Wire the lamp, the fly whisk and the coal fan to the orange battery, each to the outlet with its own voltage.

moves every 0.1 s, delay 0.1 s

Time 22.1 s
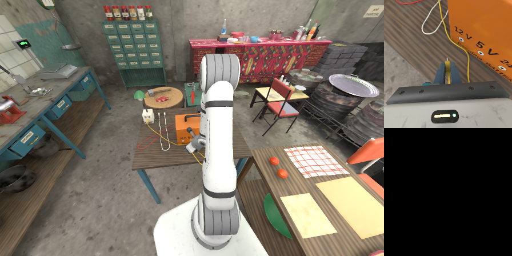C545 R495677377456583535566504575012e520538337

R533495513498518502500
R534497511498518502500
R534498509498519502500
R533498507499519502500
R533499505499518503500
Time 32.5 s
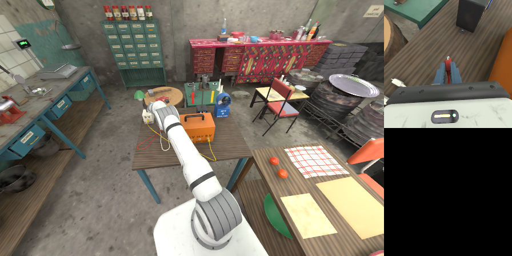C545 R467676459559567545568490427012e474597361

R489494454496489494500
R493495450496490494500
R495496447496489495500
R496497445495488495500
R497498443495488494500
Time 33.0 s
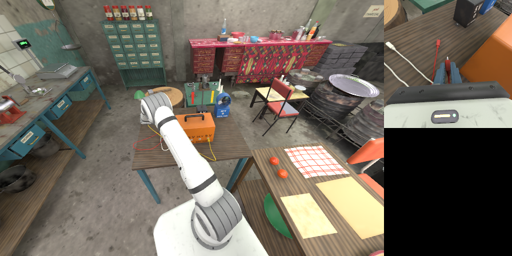C545 R463674434555564554580478444012e469574349

R498499443495488494500
R501501443495487495500
R505501443496487495500
R510500444496486494500
R516500446496486493500
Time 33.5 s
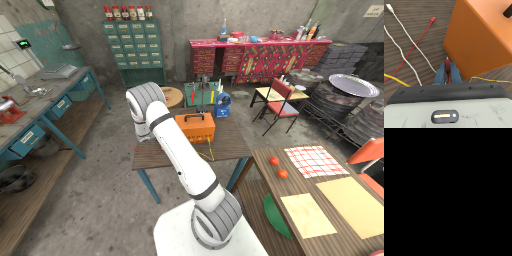C545 R463674404547563561588466467012e467558335

R527499453495485493500
R537498461495485492500
R548499474496485490500
R553501486497486489500
R555503496497488490500
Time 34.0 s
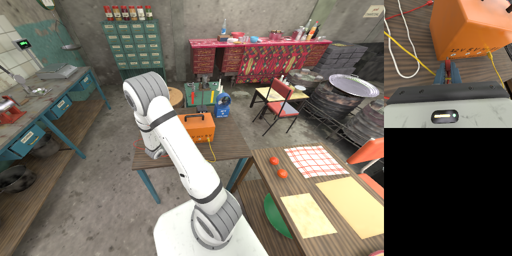C545 R481673384538562569587452495012e472547327

R553505501497490491500
R543509503498492493500
R531512503498495494500
R517511501499497496500
R507507500
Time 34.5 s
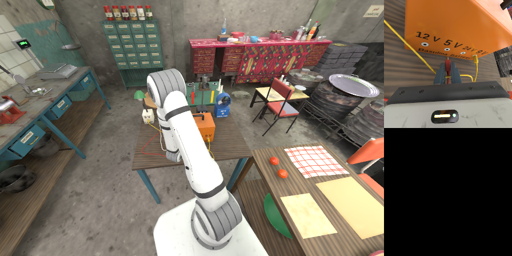C545 R502677384536560572580441510012e483549337

R502504500
hold
R500500500
hold
R500499501
R500500506
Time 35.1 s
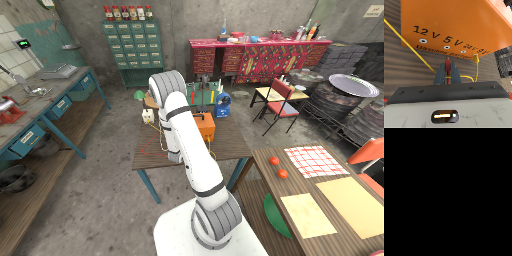C545 R503679384535560572580441510012e483551340

R499500511
R498500513
R498499513
R499499510
R499500509
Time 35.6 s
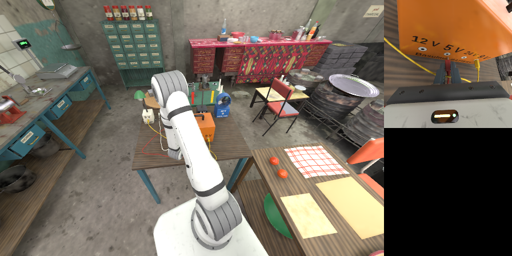C545 R503679390536560572580440510012e485551341

R499500508
R499499509
R499499510
R499499511
R499499511
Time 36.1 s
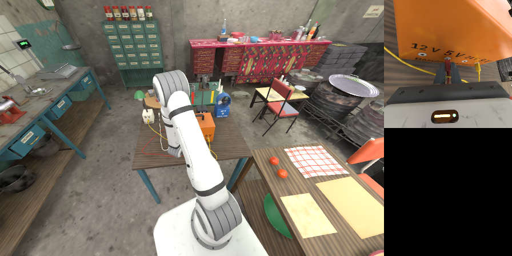C545 R502679393536561571580440511012e486551342

R499499509
R500499503
R500499501
R500499499
R500499498
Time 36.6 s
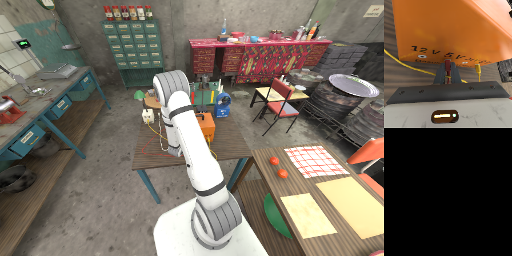C545 R502679393536560572580441510012e486551342

hold
hold
R500499498500500500510
hold
hold
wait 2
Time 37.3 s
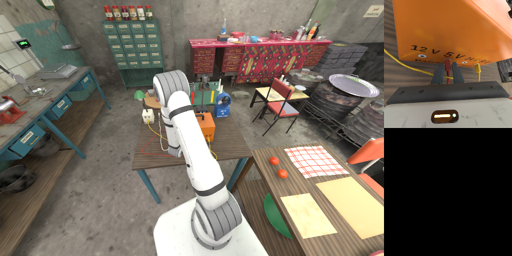C545 R502679393535560572580441510022e486551342

hold
R498497499
R494492497
R485483493499498500500
R473475488498494500500
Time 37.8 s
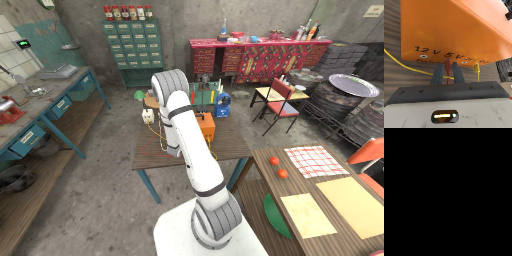C545 R500677392535560572580440511022e485550340

R465475487496489500506
R464483488494485499500
R466491492493482499512
R467495494492481499500
R470496496492481499500
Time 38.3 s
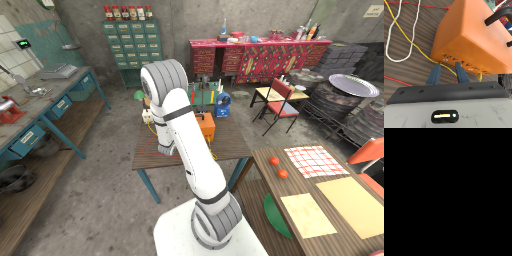C545 R483668387518566573573442535034e485539326

R472497498493481499500
R474497502493481499500
R476496506493481498500
R479495511493481498500
R481495515494481498500
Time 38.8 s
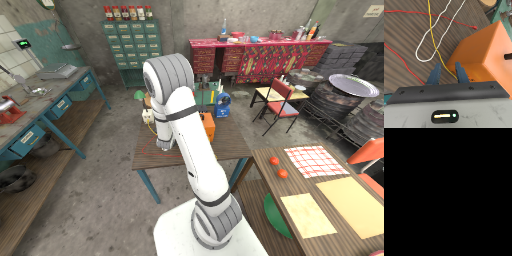C545 R469666387497575566554446564034e488535322

R484494520494481497500
R486494524494482497500
R488494527493482496500
R490495528493481496500
R492495530494482495500
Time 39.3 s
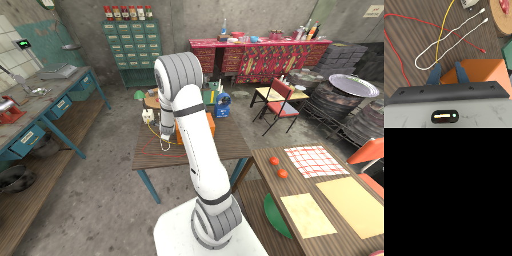C545 R461663399482583552526453584034e493535325

R496496531494482493500
R496496532494482492500
R497496533495483492500
R498497534495484491500
R499497534495484490500
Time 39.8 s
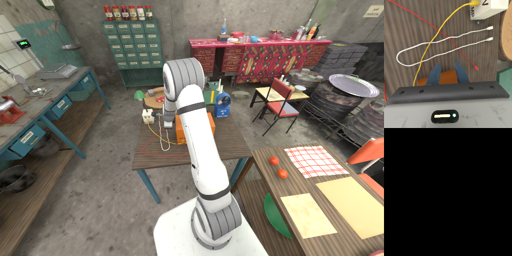C545 R459661416479591536492461592034e496540334

R501499535495484488500
R502500535496485488500
R503502536497486487500
R505504537497486487500
R507508537497486486500
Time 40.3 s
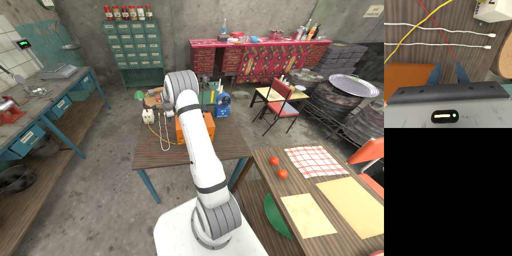C545 R460662435491597524459475588034e493553346

R510512536497486486500
R512515535497487486500
R515518534498487486500
R516519530498488487500
R515518523499491490500
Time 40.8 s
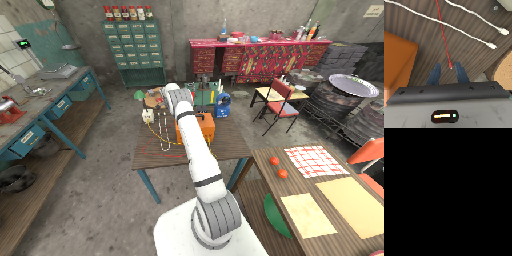C545 R466669453511598518434493575034e489575360

R511513516500494493500
R507508509500496496500
R503503504500498498500
R501501501
hold
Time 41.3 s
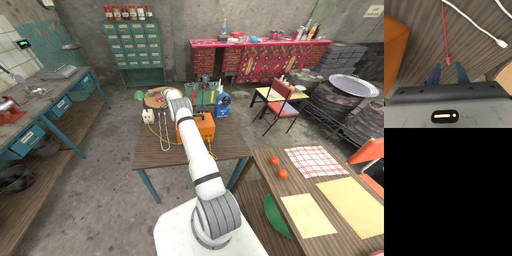C545 R470674459518597518428501569034e489589365

hold
hold
R502505502
R504512504500500500495
R507522506
R509528508500500500495
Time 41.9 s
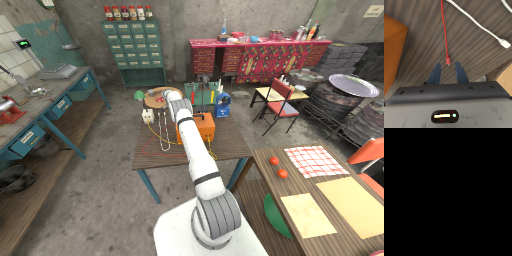C545 R471678460518597518428501569029e489591366

R508529508
R506525506
R503516503
R502508501
hold
